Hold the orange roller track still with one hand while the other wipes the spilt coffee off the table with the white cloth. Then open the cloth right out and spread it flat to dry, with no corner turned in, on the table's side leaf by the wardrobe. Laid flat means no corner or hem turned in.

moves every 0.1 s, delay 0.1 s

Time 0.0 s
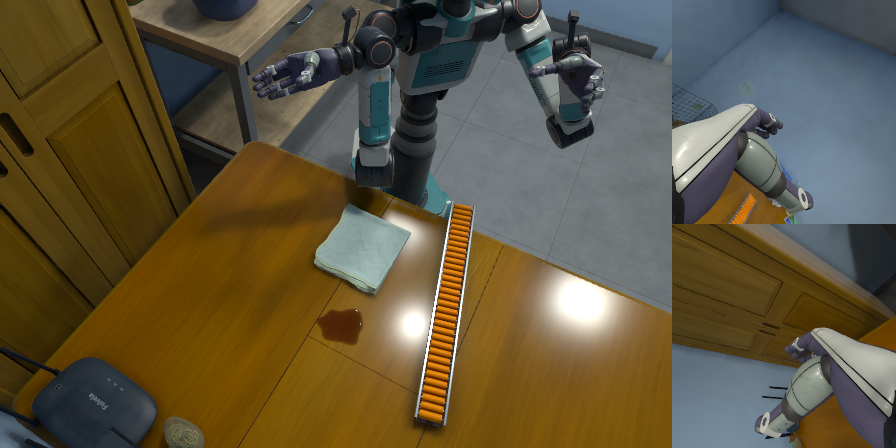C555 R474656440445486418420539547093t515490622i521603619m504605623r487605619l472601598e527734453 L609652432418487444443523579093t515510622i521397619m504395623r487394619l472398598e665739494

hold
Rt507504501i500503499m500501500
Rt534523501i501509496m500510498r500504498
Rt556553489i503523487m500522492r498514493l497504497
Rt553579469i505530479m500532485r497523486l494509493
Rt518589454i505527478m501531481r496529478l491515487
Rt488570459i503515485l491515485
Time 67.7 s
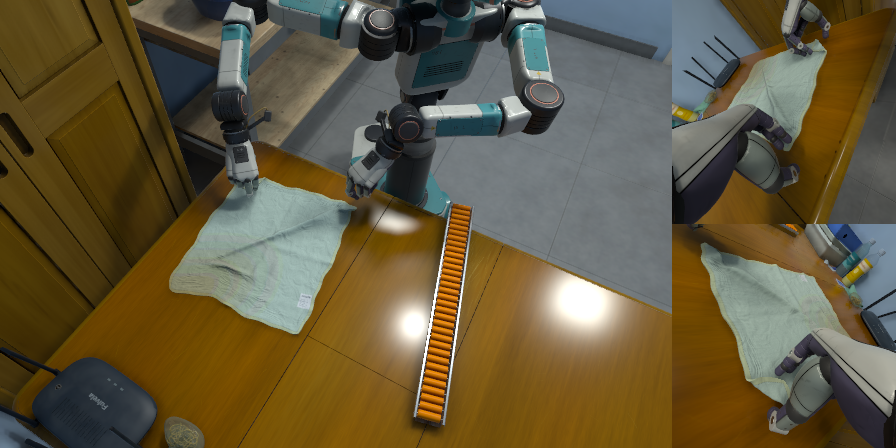C555 R446752458497599512520512403045t506504621i521556621m504572622r492529564l483531556e450677552 L519745444505600502587495549030t515475622i524430623m506430623r491468578l482468570e620696466

R496499519501502500500
R496499519501502501500
R495499519502502501500
R495500519502502500500
R496500519501502500500
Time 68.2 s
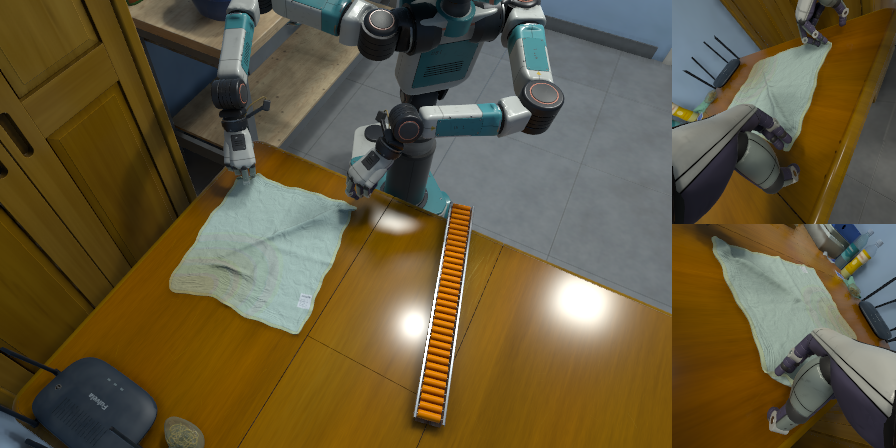C555 R444752469497599515516515402045t506504621i521556621m504572622r492529564l483531556e453675561 L519745444505600502587495549030t515475622i524430623m506430623r491468578l482468570e620696466

R496499519501502500500
R495499519502502500500e507501515
R495499519502502500500e507501514
R496497517
R496488509501501500500
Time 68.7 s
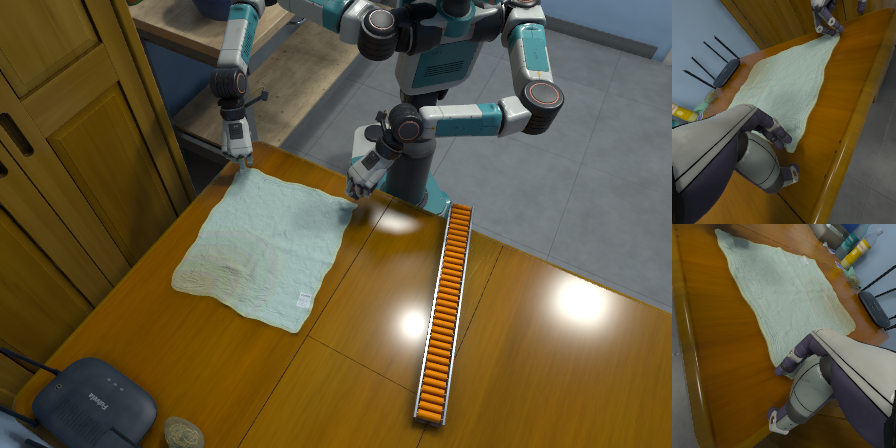C555 R441751479498599517513517402046t506504621i521556621m504573623r492529564l483531556e457674569 L519745444505600502587495549030t515475622i524430623m506430623r491468578l482468570e620696466

R495479499
R495477495
R497480495
R498488497
hold
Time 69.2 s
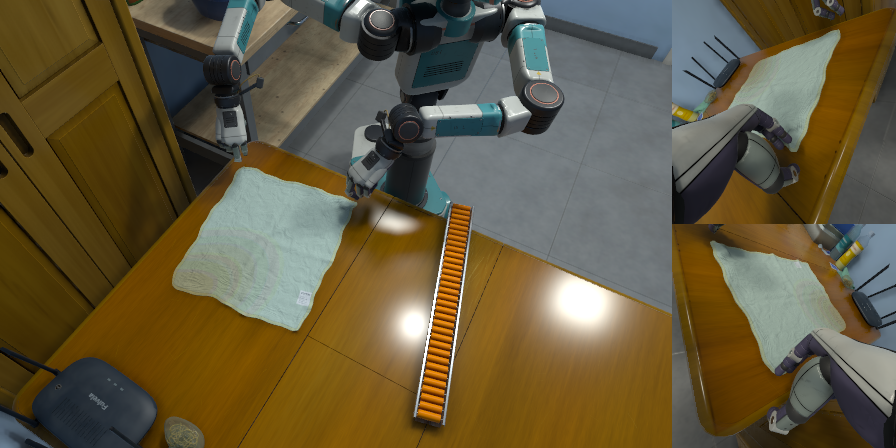C555 R439741478498598517512518402046t506504621i521556621m504573623r492529564l483531556e458671568 L519745444505600502587495549030t515475622i524430623m506430623r491468578l482468570e620696466

R500499500
hold
hold
hold
L501499500
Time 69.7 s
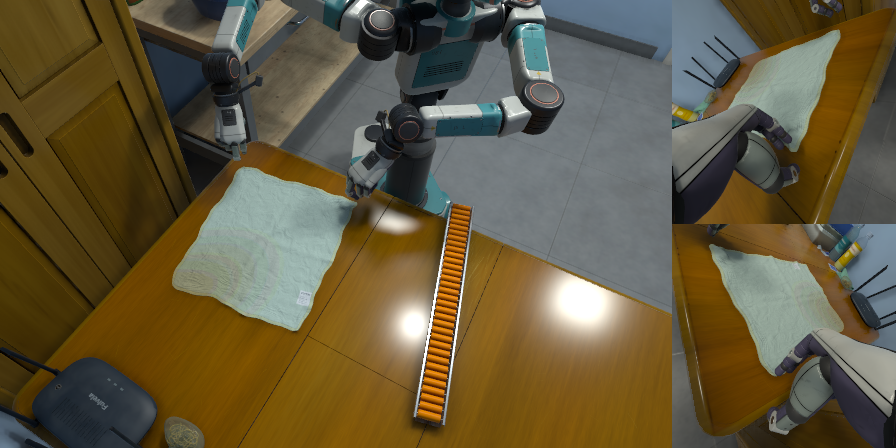C555 R439741478498598518512518402046t506504621i521556621m504573623r492529564l483531556e458671568 L519745444505600502587495549030t515475622i524430623m506430623r491468578l482468570e620696466

hold
hold
hold
R500490498497503500500t509507501i503526502m502512500r499503514l500501514 L506489502498498502500t500504500i500496500m500496500
R499480496494505500500t509503501i503529502m502515500 L513479503497496505500t500507500i500492500m500492500
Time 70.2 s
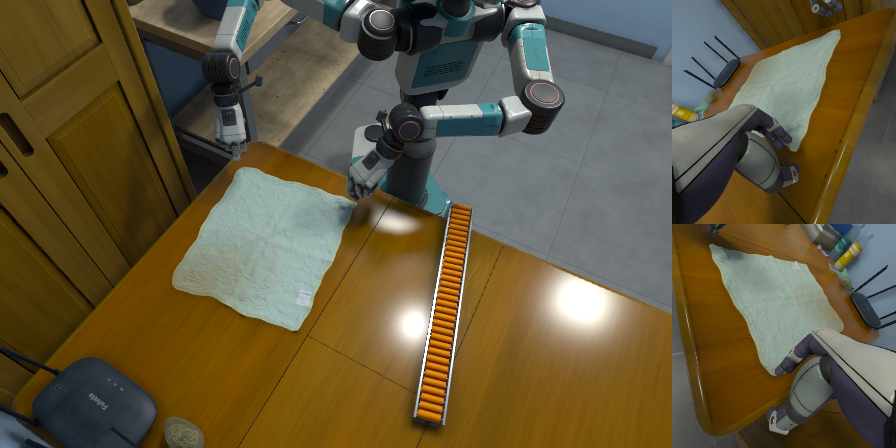C555 R439740477498599516510516402048t507505621i521560622m505574623r492529566l483531558e458671569 L520743444503600501587496550031t515476622i524429623m507429623r491468578l482468570e622696466

R500475496493506500500 L518472504496495506500t500511500i500490500m500489500
R500475495493507500500i501513499r500501503 L521471504495495507500t500512500i500489500m500489500e531486501
R499475495493507500500r500500501l500501502 L524473504495495507500t500512500i500489500m500489500e533482502
R500474495493506500500m500501500e506502509 L528476505495494507500e536488505
R500474495492506500500e502519510 L531479505495494507500e537496507
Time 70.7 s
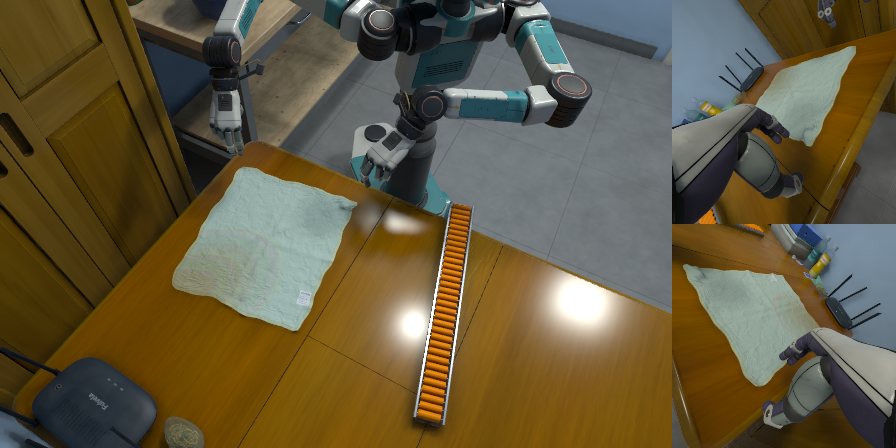C555 R439726474499600503498503400066t515507622i524587623m506587623r491532579l482532570e462670574 L533728446490599492580513558063t515492622i524413623m507413623r491468578l482468570e640689466

R499475495492507500500l500500501e500531509 L533481505495494507500e538500510
R499477496493507500500e499528506 L533483505495494507500e538502511
R500481496495505500500e499518501 L532484505495495506500
R500489498497503500500 L527486504496496505500
L521489503497496504500
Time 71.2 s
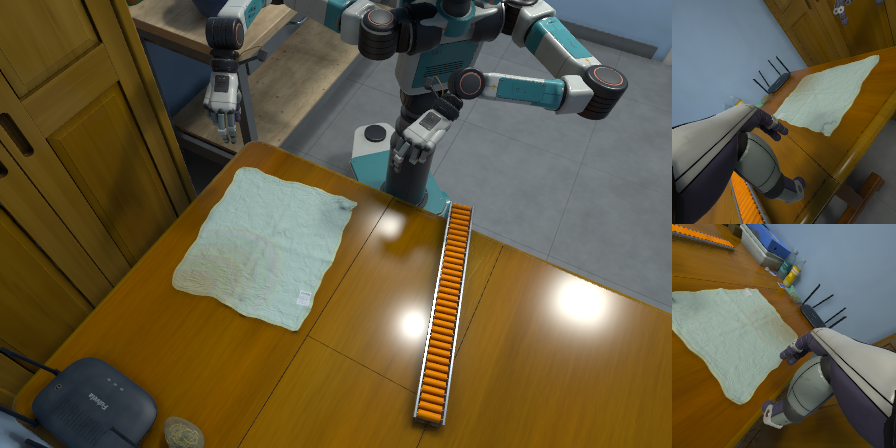C555 R439715471499600492488492401066t515507622i524588623m506588623r491532579l482532570e462681577 L548719447480596481572528564066t515493622i524412623m507412623r491468578l482468570e660690472

L511494502
L503498501
L500500500500500500500
hold
hold
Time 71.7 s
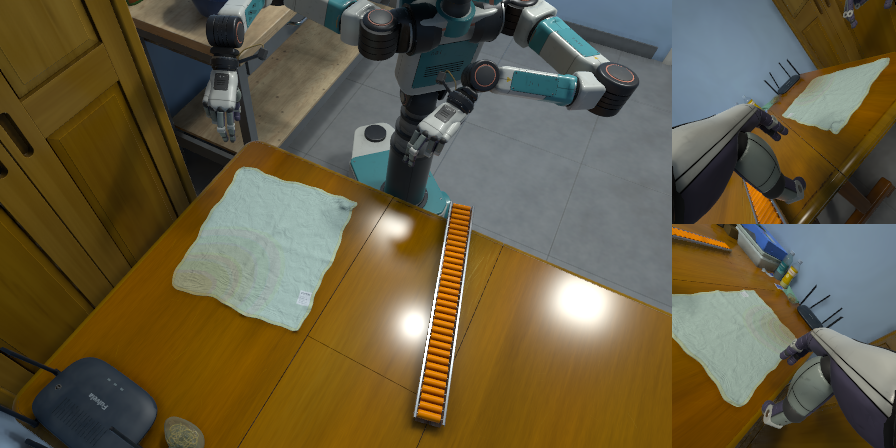C555 R438715471499600491487491401066t515507622i524588623m506588623r491532579l482532571e462681577 L553717448477595479569531565066t515493622i524412623m507412623r491468578l482468570e663690474

hold
hold
hold
L500499500
hold
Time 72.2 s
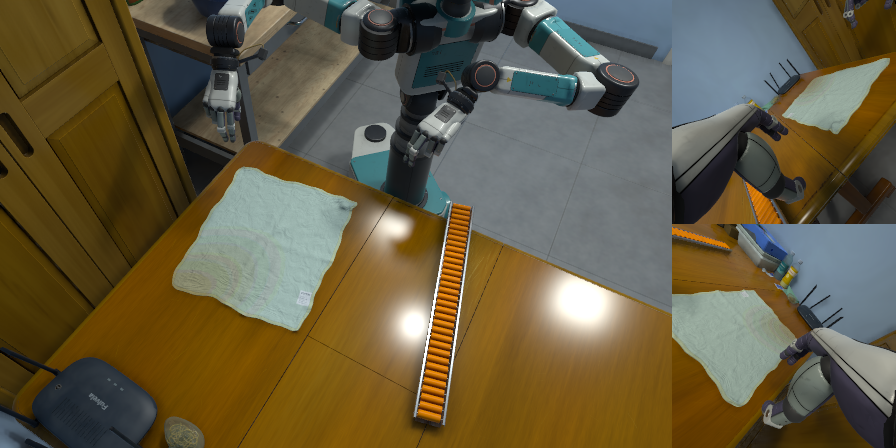C555 R438715471498600491487491401066t515507622i524588623m506588623r491532579l482532571e462681577 L553717448477595479569531565066t515493622i524412623m507412623r491468578l482468570e663690474

hold
hold
hold
hold
hold
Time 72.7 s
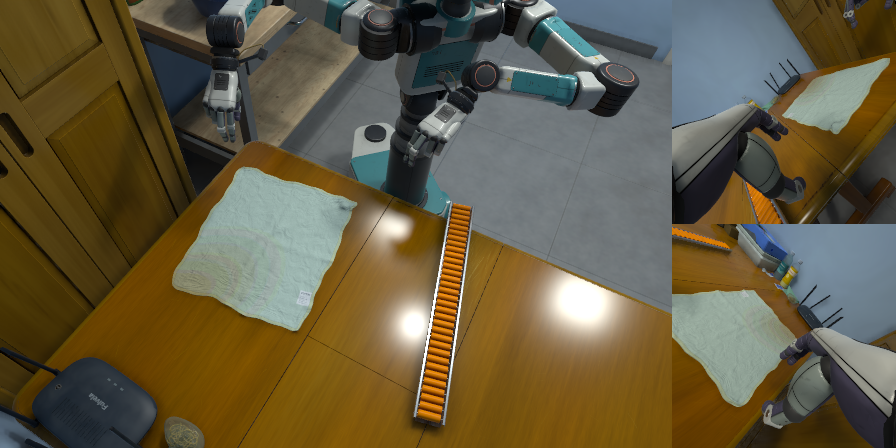C555 R438715471498600491487491401066t515507622i524588623m506588623r491532579l482532571e462681577 L553717448477595479569531565066t515493622i524412623m507412623r491468578l482468570e663690474

hold
hold
hold
hold
hold
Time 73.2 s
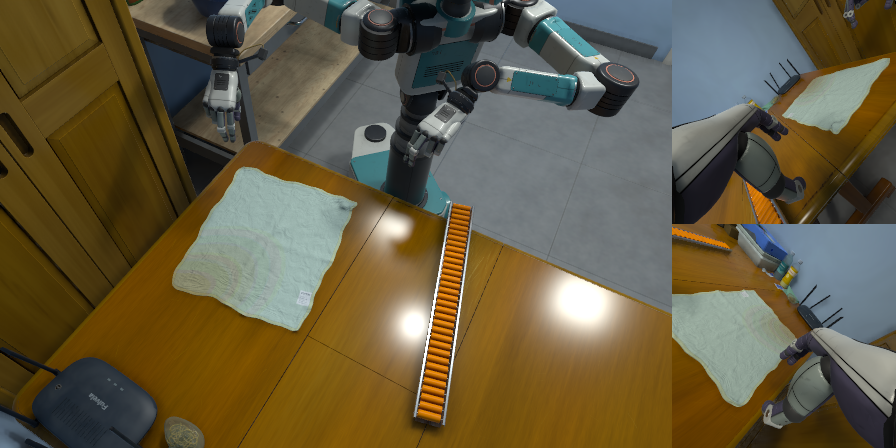C555 R438715471498600491487491401066t515507622i524588623m506588623r491532579l482532571e462681577 L553717448477595479569531565066t515493622i524412623m507412623r491468578l482468570e663690474

done
